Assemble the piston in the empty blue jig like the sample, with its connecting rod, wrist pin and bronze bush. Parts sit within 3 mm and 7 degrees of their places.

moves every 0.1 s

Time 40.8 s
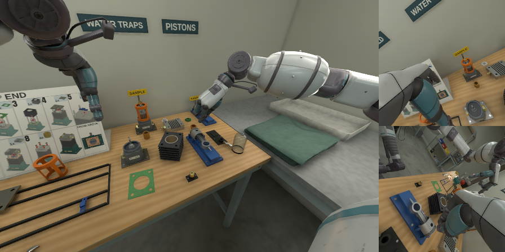C534 R514576373473593525425496434000t521548654i525564655m508554587e641537325 L429545339500600500558501418086t522514652i522371653m508444601e367525237

Rt500502499i500502500m500500504
Rt500503499m500500504 Lm500501494
Rt500504499i500501500m500500502
Rt500504499
Lt500499500i500508502
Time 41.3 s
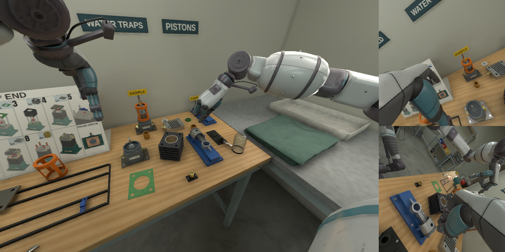C534 R514576373473593525425496434000t521547654i525564655m508554591e641537325 L429545339500600500558501418086t522514652i522371653m508446593e367525237

R505500503t500499499i499506501m500500501 L504502501500501500500t500496501i500511502
R512499507t500490500i498515502 L510504502500503500500t500493501i500513501
R525498514t500482500i498517501m500500501 L520507505500506500500t500491501i500512500
R537498521t500484500i497522501 L529510507501508499500t500489500i500511500
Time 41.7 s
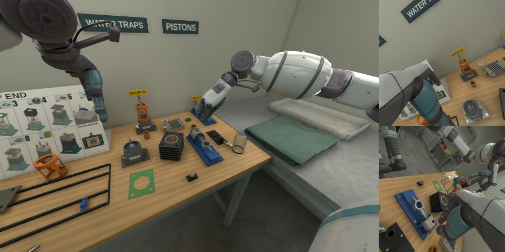C534 R520575377473593525425496434004t521539653i524573657m508554592e643539323 L434547340500600500554501416071t522507653i522386654m508446593e368526240

R544498525i498517499m500500501 L537513509501510499500t500489500i500510500
R545498526i499508498 L540515510501511499500t500489500i500510494e511508519
R546498526 L541515510501512498500t500489500i501511488e512508519
R546498527 L541515509501512498500t500490498i502510484e512510519
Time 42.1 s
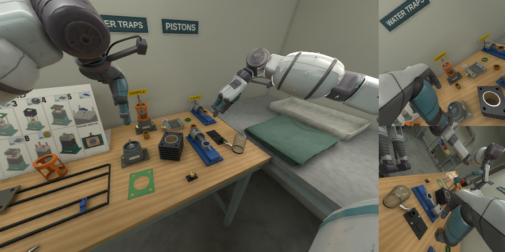C534 R539574388472593525425495434021t521529653i523587655m508554593e648542318 L450553344501600502539501408050t522493653i522401648m508446593e373530248

R546497527 L541516509501512498500t501490491i503509486e514510520
R545497526t501501500 L541516510501512498500t502489484i502509493e515510520
R541497523 L541515510501511498500t502490482i502509497e515512520
R534498520 L541516510500511498500t501492488i501505499e517511521
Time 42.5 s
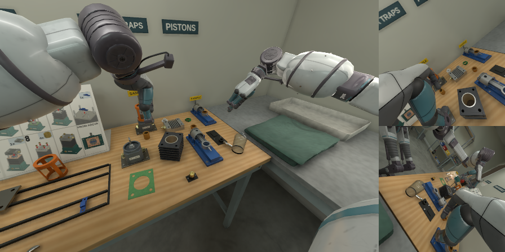C534 R558573399472593525425495434020t521530653i523586655m508554593e649544316 L468560348504600502522501403029t524478638i525413635m508446593e379534257

R524499515 L541516510500512498500t500492495i501505500
R515499509 L541515510501512498500t500491499i500504500
R507499504 L540516509501512498500t500492500
L540515509501512498500t500497500i500502500e520512519
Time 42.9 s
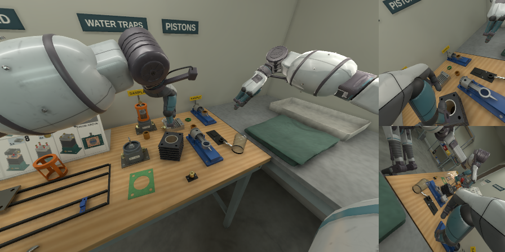C534 R565573403472593525425495434020t522530653i523586655m508554593e649544316 L487567353506600501504501400016t524468634i526418635m508446593e388539266

L541515510501511497500t500499500e520511518
L541516510500511497500t500499500e521513518
L540517510500512498500t500500499e521514517
L540517510501512498500t501497498i501505498m500500498e523514517
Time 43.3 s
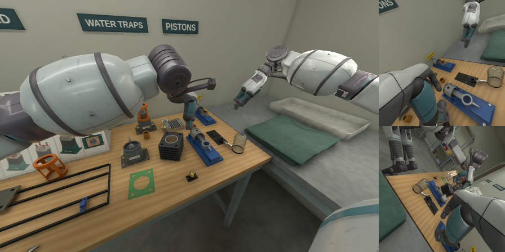C534 R565573403473593525425496434020t522530653i523586655m508554593e649543316 L505574357509600500487501401014t524467633i526419635m508446593e397544275

L540517510501512498500t500498500i500501500m501500500e523514516
L541517510500512498500t500498500i500502500e525514516
L540518510500511498500i500498501m500500501e525513515
L540518510500511498500i500498500e524497514
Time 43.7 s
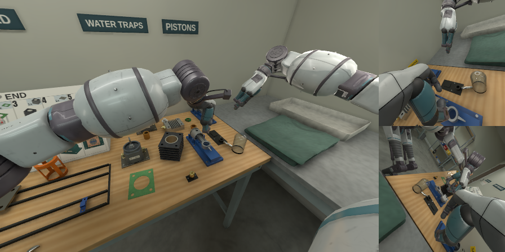C534 R565573403473593525425496434020t522530653i523586655m508554593e649544316 L523582362511599498469501405011t524464633i526421635m509446593e409550282

L540519510500512498500e523477513
L538519510500512498500e522469511
L533519509500510498500e520483509
L527519508501508498500e518502508
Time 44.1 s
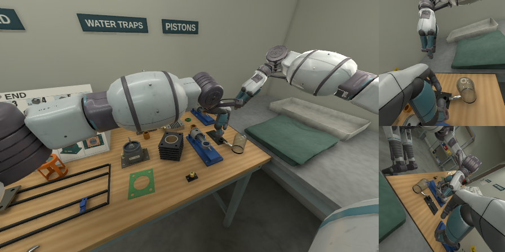C534 R565573403473593525425496434020t522530653i523586655m508554593e649544316 L539590366512599495453501412012t524464633i526419635m508446593e420540288

L517520505500506498500e511513505
L507520502500503498500e504514502
L501519501500501499500e500513500
L500517500e499519499
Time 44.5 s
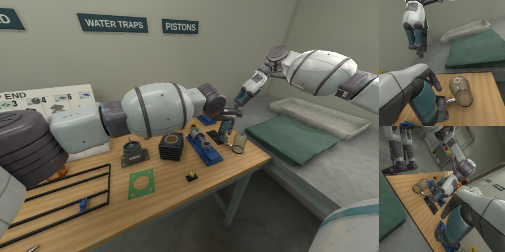C534 R565573403473593525425496434020t522530653i523586655m508554593e649543316 L544599367513599494448502415012t524464633i526419635m508446593e423546290

L500515500e499520499
L500512500
L499506500
R500500500
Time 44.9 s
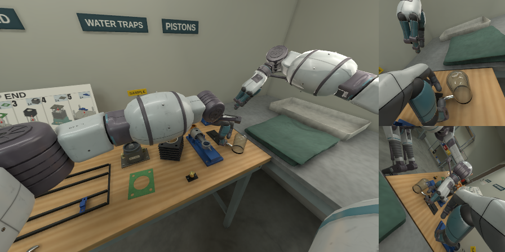C534 R565573403473593525425496434020t522530653i523586655m508554593e649543316 L544604367514599494448502415012t524464633i526419635m508446593e423551289

hold
hold
hold
L500504501
L499509500500501500500
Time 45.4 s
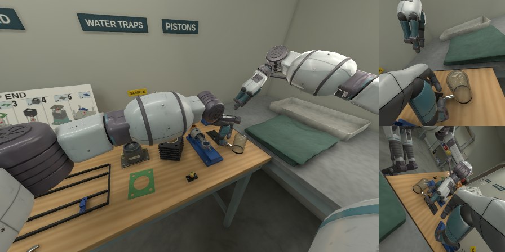C534 R565573403473593525425496434020t522530653i523586655m508554593e649544316 L544604367513599494448502415012t524464633i526419635m508446593e423552289

L499511500
L499510500
L500508500500500501500
L500505500
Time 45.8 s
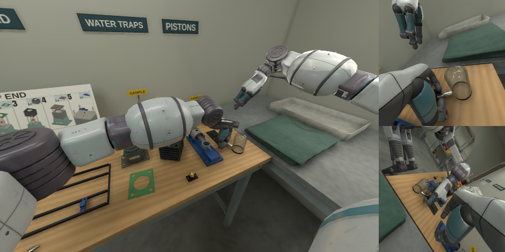C534 R565573403473593525425496434020t522530653i523586655m508554593e649543316 L544608367513599494447502415011t524464633i526419634m508446593e423554289

L500503500
L500503500500500500500i499500501
Li499500502
hold
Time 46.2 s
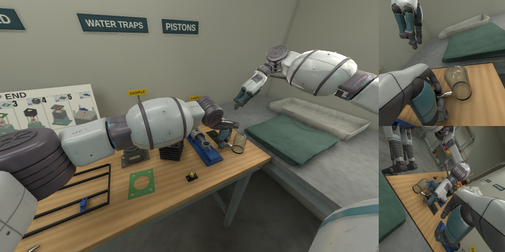C534 R565573403473593525425496434020t522530653i523586655m508554593e649544317 L544608368513599495447503415011t524464633i526420634m508446593e423554289

Lt500499501
L499502499t500495501i500503501
Li501504501
hold
L500502500t500498500i501504501
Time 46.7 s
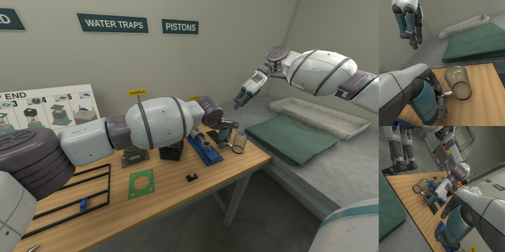C534 R565573403473593525425496434020t522530653i523586655m508554593e649544316 L544608367513599495447502415005t524460634i527423635m508446593e423554289

Lt500498500i500504501
Lt500497499i500504500
Lt500497499i500505500
Lt500496500
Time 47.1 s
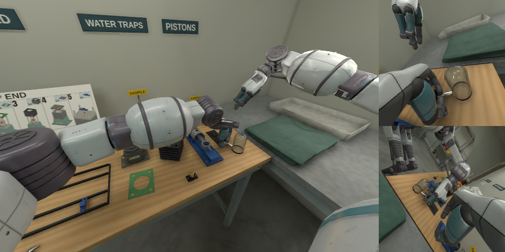C534 R565573403473593525425496434020t522530653i523586655m508554593e649544316 L544608368513599495447502415000t524457633i527428635m508446593e423554289

Lt500501500i500499500
Lt500499499i500500499m500500498
Lt500498498i500501499m500501496
Li500503500
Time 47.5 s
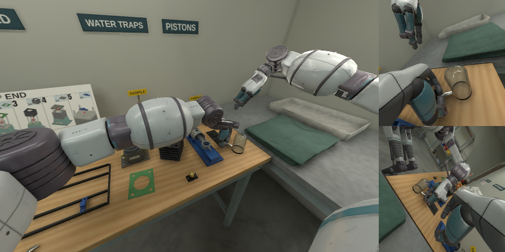C534 R565573403473593525425496434020t522530653i523586655m508554593e649544316 L544608367513599495447502415000t524457633i527428634m508446591e423554289

Lm500500496
Lt500498499m500500496
L500500500t500497499m500500496
Lm500500496
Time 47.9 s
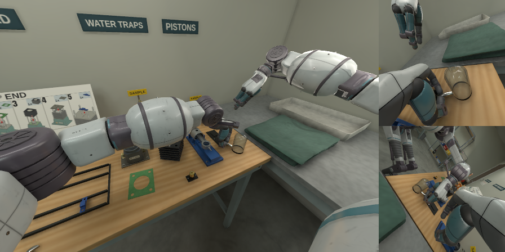C534 R565573403473593525425496434020t522530653i523586655m508554593e649544316 L544608368513599495447502415000t524457633i527429635m508446586e423554289

L499499500m500500496
L499497500t501497499m500499497
L499496500
L500494500i501503499m500499499
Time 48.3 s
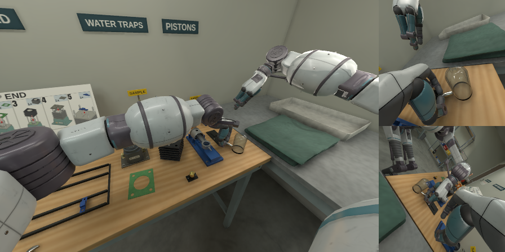C534 R565573403473593525425496434020t522530653i523586655m508554593e649543316 L543607367513599494447502415000t524456632i527429635m508445582e423554289

L500492501
L499492501e499492500
L498492502t500497499
L498493502
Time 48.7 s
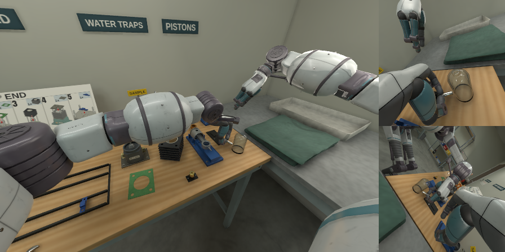C534 R565573403473593525425496434020t522530653i523586655m508554593e649544316 L543604368513599494447502415000t525456633i528430635m508445581e423551289

L498495502
L499497501
hold
hold
hold
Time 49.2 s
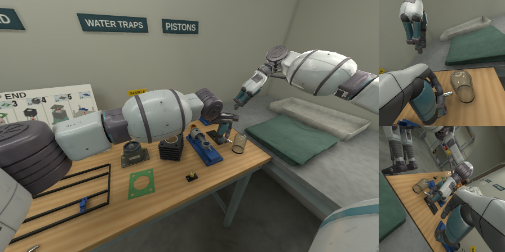C534 R565573403473593525425496434020t522530653i523586655m508554593e649543316 L543602368513599494447502415000t524456633i528430635m508445581e423550289

R505500503 L501500502500499499500
R511500506 L502500504499497499500
R519500511 L504499506499495498500
R526500515 L506498508499494498500
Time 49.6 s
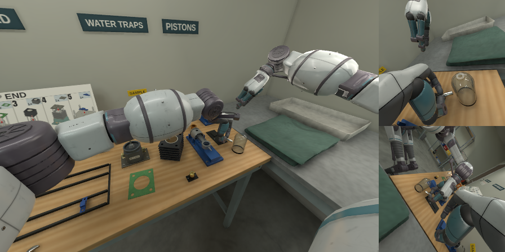C534 R570573406473593525425496434020t522530653i523586655m508554593e649543317 L544602370515599494451502413000t524456633i528430635m508445581e424551290

R526501515 L506499510499493498500
R522501513 L506499510499492497500
R515500509 L505499509499492497500
R509499505 L505499509499493498500
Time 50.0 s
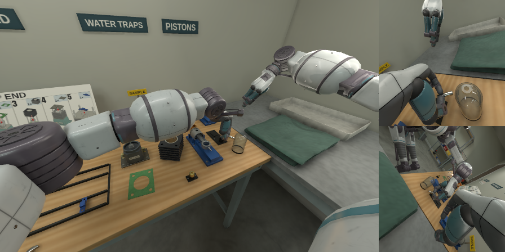C534 R579573412472593525425495434020t522530653i523586655m508554593e648542318 L546601374519598494461502408000t524456633i528430635m508445581e427552291

R504499502 L505500509499493498500
L506502509499492497500e508500503
L506503509499492497500
L506503510499493498500
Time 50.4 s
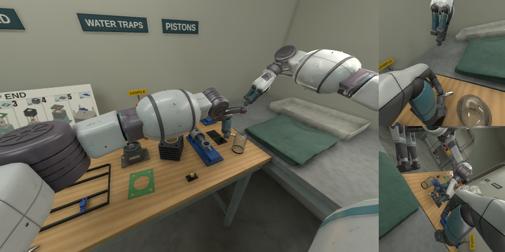C534 R581573412473593525425496434020t522530653i523586655m508554593e648542318 L549602378524597494472501404000t524455633i528430635m508445581e431552292

L506504510499493498500t500497500i500504498
L506505509499493497500
L505506508499493497500
L505506508500493498500
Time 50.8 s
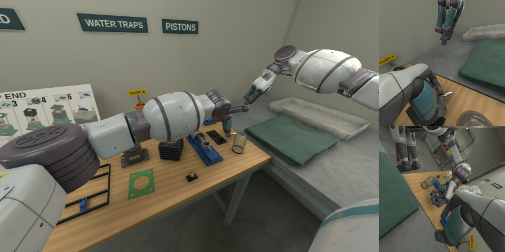C534 R581573412473593525425496434020t522530653i523586655m508554593e648542318 L551604382528596495482500402000t524455634i527430635m508445581e435555293

L503508506500495499500
L502509503
L501508501500499500500
L500506500
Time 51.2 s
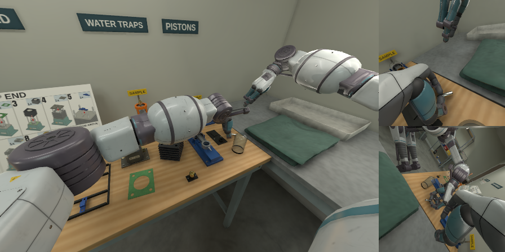C534 R581573412473593525425496434020t522530653i523586655m508554593e648542318 L553607384529595496487500401000t524455634i527430635m508445581e437557294

L500504500
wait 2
Lt501498499i501503498
Lt500499500i500501500
Lt500501500i500499500
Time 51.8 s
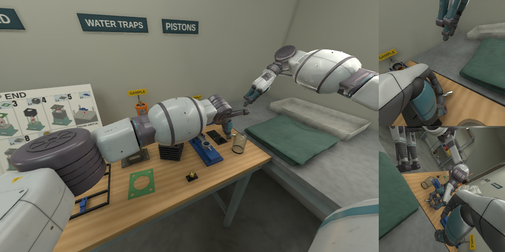C534 R581573412473593525425496434020t522530653i523586655m508554593e648542318 L553608384529595496487500401000t525455633i527430635m508445581e437558294

hold
Lt500501500i500499500
Lt500502500i500498500
Lt500504500i499496500
Lt500508500i499492500m500501503
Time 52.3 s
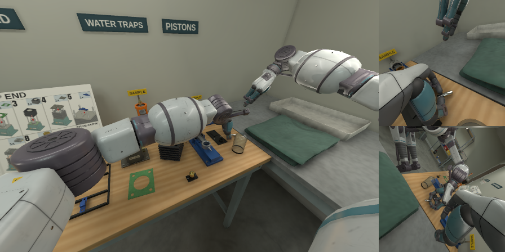C534 R581573412473593525425496434020t522530653i523586655m508554593e648542318 L553608384529595496487500401003t524459633i527426635m508445581e437558294

Lt500510500i499492500m500501507
Lt500507500m500500508
Lt500502500m500500507
Lt500498500m500500505
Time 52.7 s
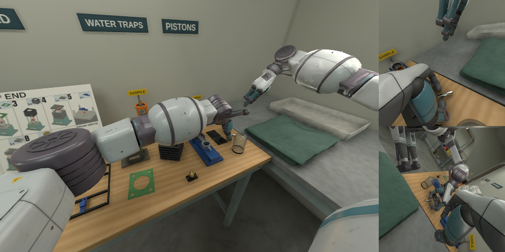C534 R581573412473593525425496434020t522530653i523586655m508554593e648542318 L553608384529595496487500401013t524466633i526419635m508446590e437558294

L500499500500500499500m500500503
L500497500499500497500e497499499
L499495500499500495500
L499494500498500492500
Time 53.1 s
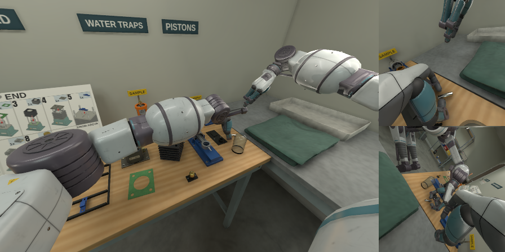C534 R580573412473593525425496434020t522530653i523586655m508554593e648542318 L553607384535594495487500401012t524464633i526419635m508446592e436558293

L500495500496500489500
L500496501495500486500
L499497501495500484500e486514493
L499497501496499485500e487505495
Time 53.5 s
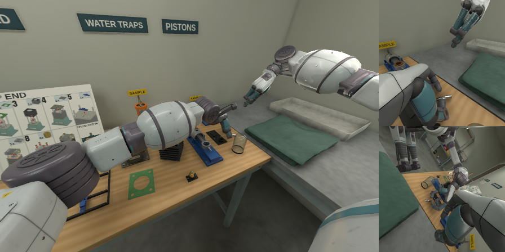C534 R581573412473593525425496434020t522530653i523586655m508554593e648542318 L553605384553584489486496401012t524464633i526419635m508446592e431565291

L499497501497499488500
L499499500498500491500
L500500500498500494500
L500500500499500497500e498502499
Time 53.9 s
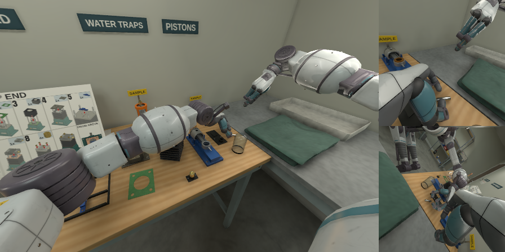C534 R581573412473593525425496434020t522530653i523586655m508554593e648542318 L554604384563577487486494401012t524464633i526419635m508446592e429569289

hold
hold
hold
hold
L500504500
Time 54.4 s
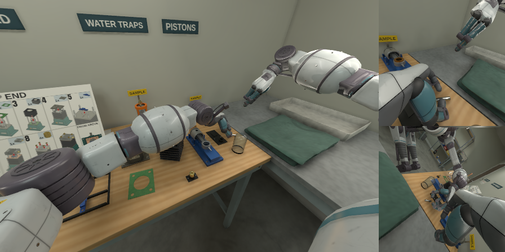C534 R581573412473593525425496434020t522530653i523586655m508554593e648542318 L554604384563577487486494401012t524464633i526419635m508446592e428568289

L500508500
L500510500
L500509500
L500507500
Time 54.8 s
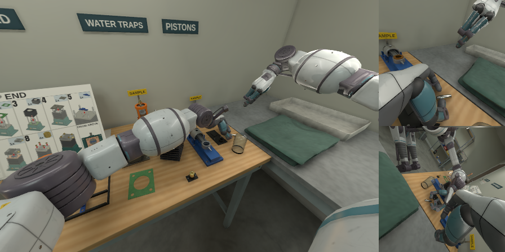C534 R581573412473593525425496434020t522530653i523586655m508554593e648542318 L554607384563577487486495401012t524464633i526419635m508446592e428571289

L500505500
L500503500
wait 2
Lt500498500i500503500
Lt500496500i500504501
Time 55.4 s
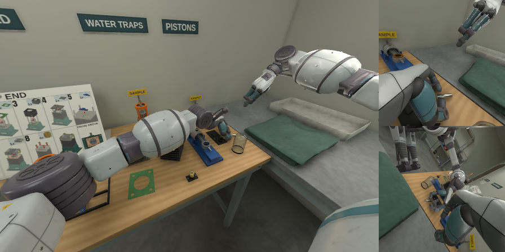C534 R581573412473593525425496434020t522530653i523586655m508554593e648542318 L554608384563576487486495401010t524464633i526420635m508446592e428571289

Li500504501
L500502499t500497500i500504501
Li501505500
Lt500498500i501505500
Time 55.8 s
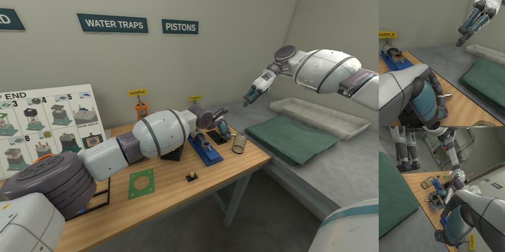C534 R581573412473593525425496434020t522530653i523586655m508554593e648542318 L554608384563577487486495401004t524460633i527426635m508446592e428571289

Lt500497500i501505500
Lt500496500i500505500
Lt500496500i500505500
Lt500501500i499500500
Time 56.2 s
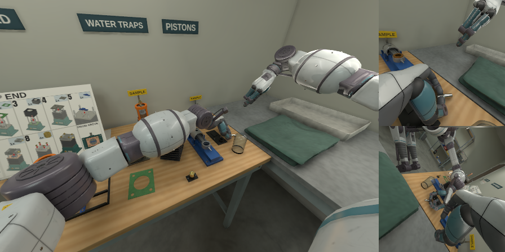C534 R581573412473593525425496434020t522530653i523586655m508554593e648542318 L554608384563577487486495401000t525457634i527430636m508446592e428571289

Lt500499499i500501499m500500499
Lt500498498i501502498m500501496
hold
Lt500496499i501503499m500500496
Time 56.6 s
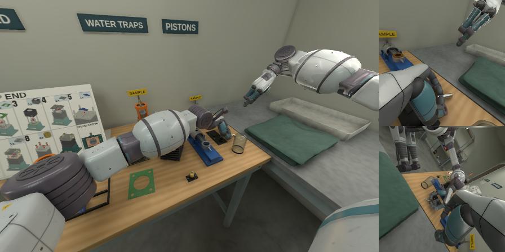C534 R581573412473593525425496434020t522530653i523586655m508554593e648542318 L554609384563577487486495401000t525457633i528431635m508447589e428571289

Lt500497499i500503499m500500496
Lt500498500i500502500m500500496
Lt500498499i500503499m500500496
L500499500t500497499
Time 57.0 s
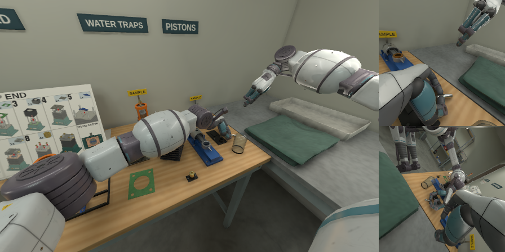C534 R581573412473593525425496434020t522530653i523586655m508554593e648542318 L554608384563577487486495401000t525457633i528431635m509446584e428571289

L500497500m500499497
L500493500
L500491500t500498499i500502499m500499500
L500490500m500500502
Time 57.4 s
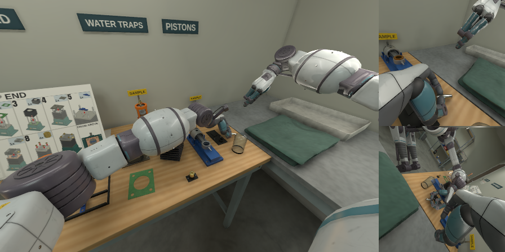C534 R581573412473593525425496434020t522530653i523586655m508554593e648542318 L554606384563577487486494401000t524457633i527431635m509445582e428570289

L500490500
L499490500500501503500m500500502e501487503
L498489500501502506500e502479505
L495486499503504510500
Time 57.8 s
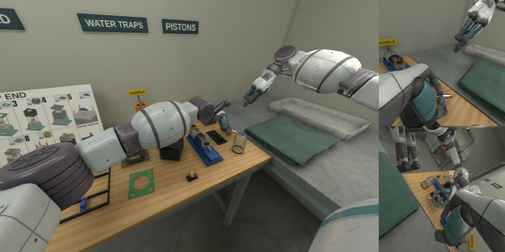C534 R581573412473593525425496434020t522530653i523586655m508554593e648542318 L553601384558580487485495401000t524457633i527431635m509445584e428565290

L491485498504506514500
L488485497505507516500
L487485497506507516500
L487486497506506516500
